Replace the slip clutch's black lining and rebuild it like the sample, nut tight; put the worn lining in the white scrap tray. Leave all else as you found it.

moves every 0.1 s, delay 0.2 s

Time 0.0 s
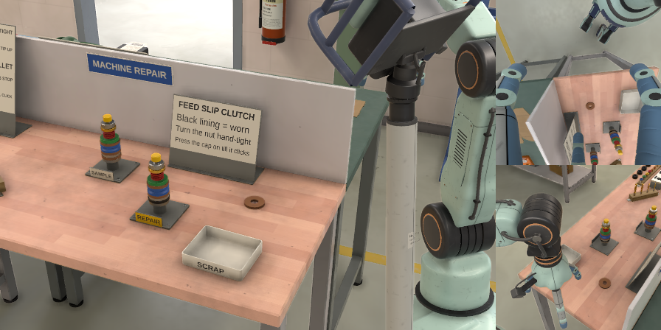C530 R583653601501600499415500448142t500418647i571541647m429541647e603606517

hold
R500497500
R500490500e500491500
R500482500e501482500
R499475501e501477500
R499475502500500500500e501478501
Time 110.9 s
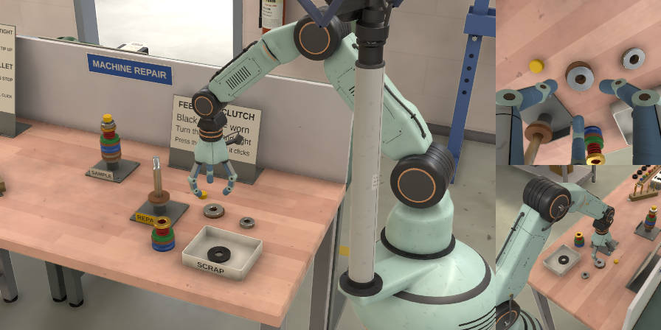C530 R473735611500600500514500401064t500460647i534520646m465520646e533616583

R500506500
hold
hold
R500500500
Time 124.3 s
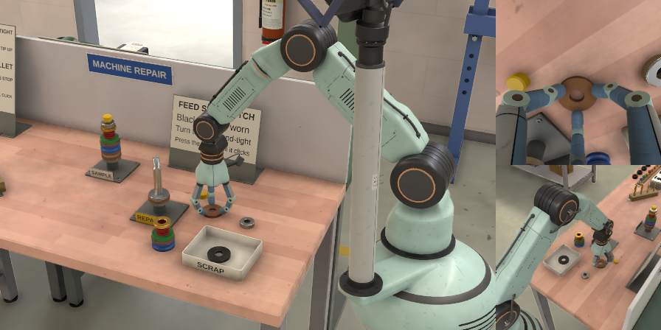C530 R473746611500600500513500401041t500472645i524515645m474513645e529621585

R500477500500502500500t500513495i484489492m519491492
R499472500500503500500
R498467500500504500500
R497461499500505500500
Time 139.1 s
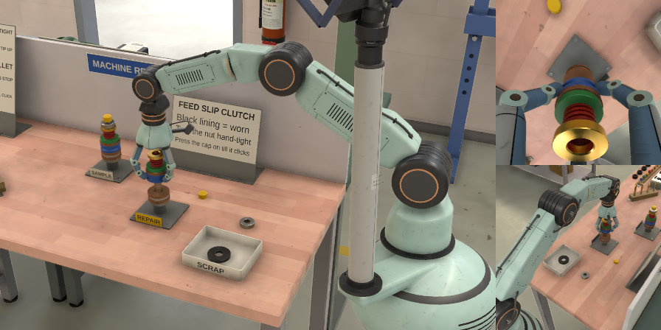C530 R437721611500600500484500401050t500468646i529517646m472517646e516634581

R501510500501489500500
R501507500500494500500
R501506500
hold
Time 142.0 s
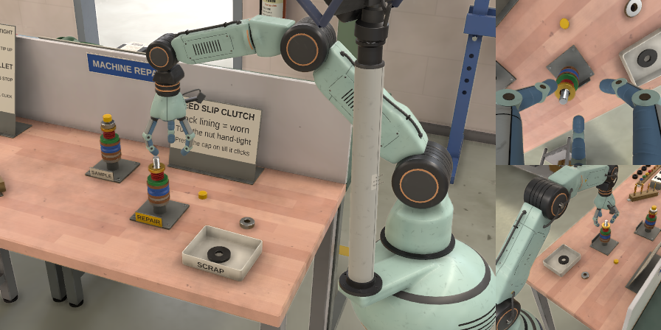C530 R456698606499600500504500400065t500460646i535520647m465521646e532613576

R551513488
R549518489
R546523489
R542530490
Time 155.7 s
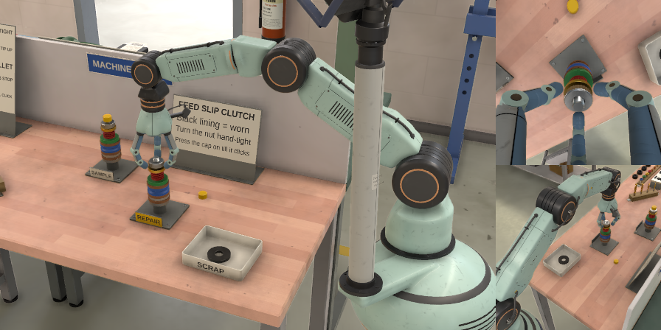C530 R438710611500600500523500403048t500468646i527516646m472517646e518631580

R500500500500468500500
R500500500500489500500
hold
hold
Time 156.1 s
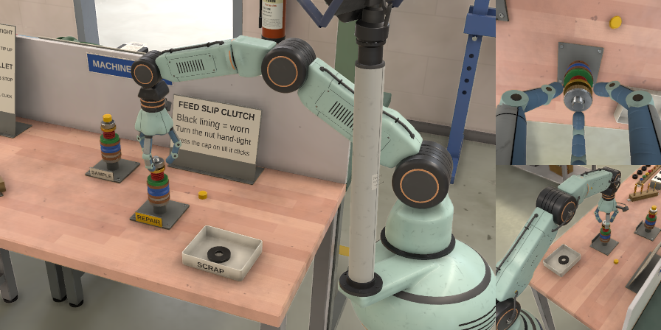C530 R437710611500600500574500432048t500468646i527516646m472517646e518631580

Rt500506500i496497500m504497500
Rt500512500i491494500m509494500
Ri491494500m509494500
Rt500509500i490494500m510494500
Rt500504498i496498498m504497498
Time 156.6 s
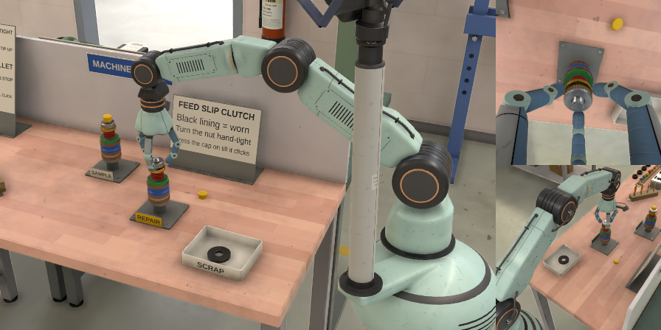C530 R437710611500600500574500432036t500474647i523513647m477514647e518631580

Rt500511495i488493494m512492494
Rt500517491i481489488m520488488
Rt500519491i479488488m521487488
R500500500500504500500i480489489
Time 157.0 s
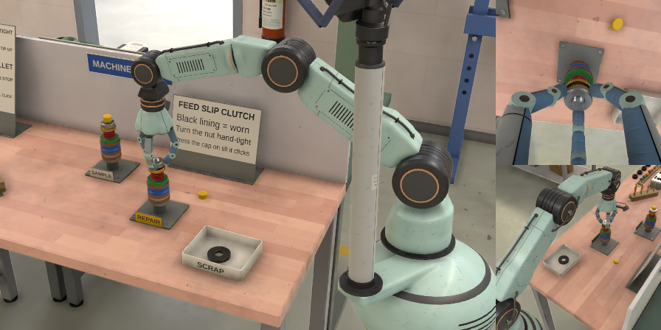C530 R437710611500600500574500432035t500475647i522512647m478513647e518631580

R500500500500523500500
R500500500500544500500
R500500500500554500500t500517492
R500500500499555500500
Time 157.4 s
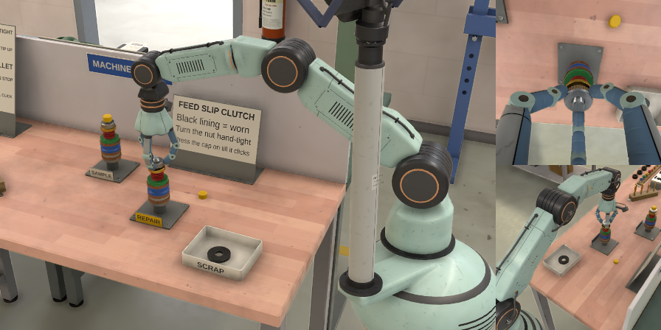C530 R437710611500600500556500417034t500476646i521512646m478513646e518631580

R500500500499555500500
R500500500499555500500
R500500500499555500500
R500500500499555500500
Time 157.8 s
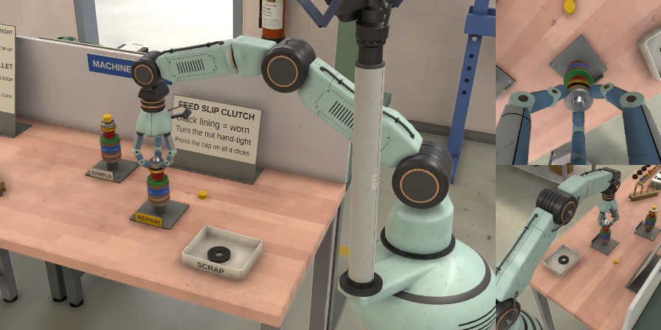C530 R437710611500600500476500403033t500476646i521513646m478513646e518631580

R500500500500555500500
R500500500500556500500
R500500500499555500500
R500500500499554500500
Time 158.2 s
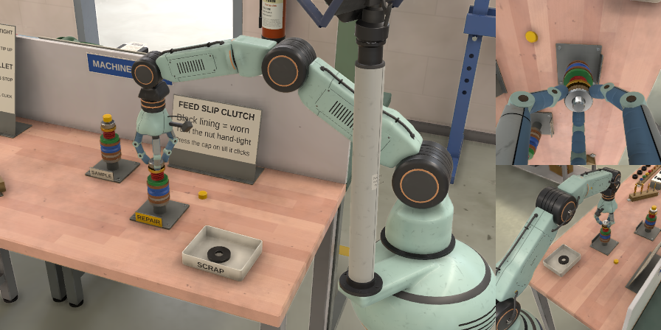C530 R438710611500600500407500462033t500476646i521513646m478513646e518631580

R500500500499555500500
R500500500499554500500
R500500500499555500500
R500500500499555500500
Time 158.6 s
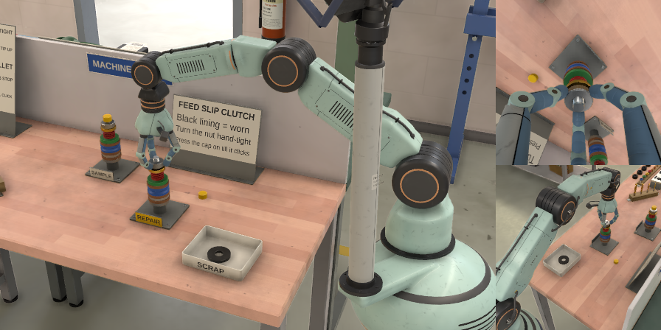C530 R438710610500600500405500533033t500476646i521513646m478513646e518631580

R500500500500556500500
R500500501500556500500
R500500500499555500500
R501500500499555501500
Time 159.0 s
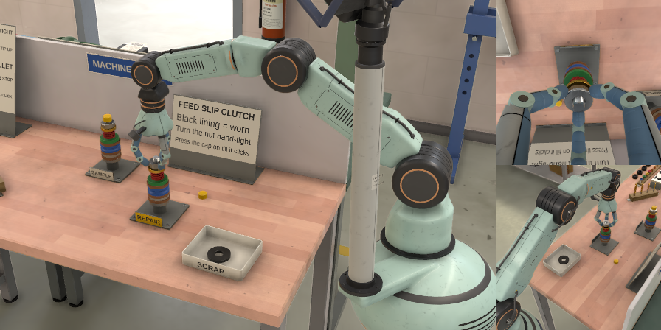C530 R437710610500600500470500595033t500476646i522512646m479513646e518631580

R501501500499556500500
R500500500499555500500
R500500500500556500500
R501500500500556500500
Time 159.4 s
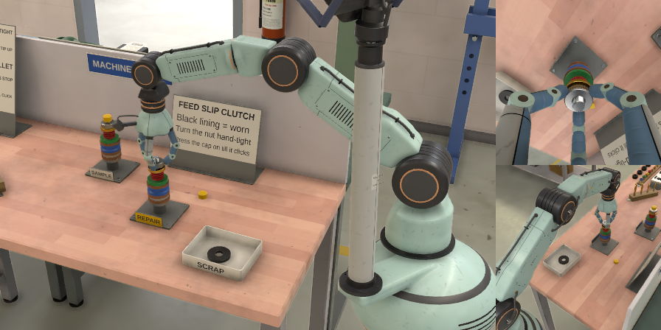C530 R437710611500600500541500591033t500476646i522512646m479513646e518631580

R500500500499554500500
R500500500499552500500m518487490
R501500500500532500500
R501500500500512500500
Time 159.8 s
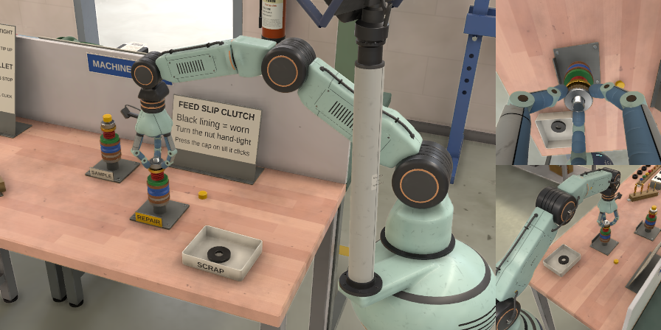C530 R437711611500600500595500532033t500475646i522512646m479513646e518631580

R500500500500502500500
hold
Rt500513495i485491493m515490493
Rt500505499i495497498m505497498
